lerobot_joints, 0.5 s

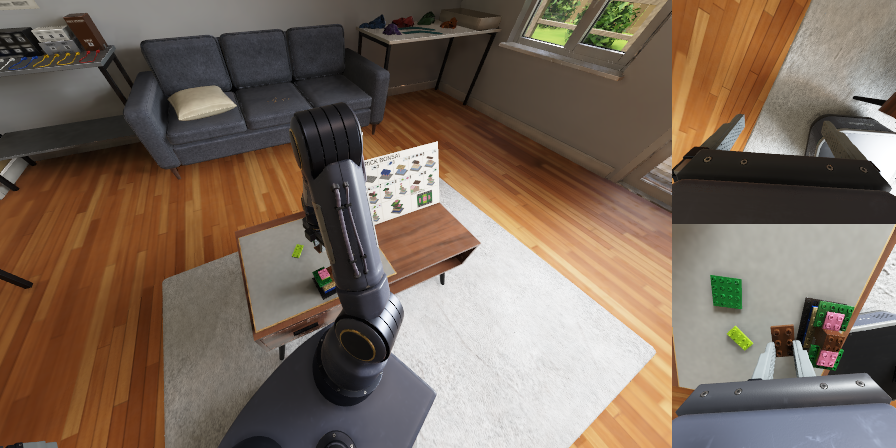R joints -9 31 -43 116 7 30 62, 368 -361 573, 1 0 -100, -100 9 -1, 24. L joints 27 29 -5 97 -21 46 -17, 421 437 597, 0 0 -100, 0 -100 0, 110. Torso joints 227. Base. Head -49 50. Camera 23 -57 1244, 42 -48 -77, -75 -66 0
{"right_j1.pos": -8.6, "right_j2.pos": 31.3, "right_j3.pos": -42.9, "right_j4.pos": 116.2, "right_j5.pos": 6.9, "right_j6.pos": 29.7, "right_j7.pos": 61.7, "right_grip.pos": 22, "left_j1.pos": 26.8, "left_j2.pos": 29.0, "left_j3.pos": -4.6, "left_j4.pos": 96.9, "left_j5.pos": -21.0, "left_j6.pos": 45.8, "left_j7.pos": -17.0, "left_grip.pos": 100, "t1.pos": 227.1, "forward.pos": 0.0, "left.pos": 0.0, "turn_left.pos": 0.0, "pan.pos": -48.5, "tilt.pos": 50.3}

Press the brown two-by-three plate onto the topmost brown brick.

{"right_j1.pos": -13.8, "right_j2.pos": 26.3, "right_j3.pos": -49.8, "right_j4.pos": 132.7, "right_j5.pos": 8.3, "right_j6.pos": 18.9, "right_j7.pos": 70.9, "right_grip.pos": 0, "left_j1.pos": 26.8, "left_j2.pos": 29.0, "left_j3.pos": -4.6, "left_j4.pos": 96.8, "left_j5.pos": -21.0, "left_j6.pos": 45.8, "left_j7.pos": -17.0, "left_grip.pos": 100, "t1.pos": 227.0, "forward.pos": 0.1, "left.pos": 0.2, "turn_left.pos": 0.0, "pan.pos": -48.5, "tilt.pos": 50.3}
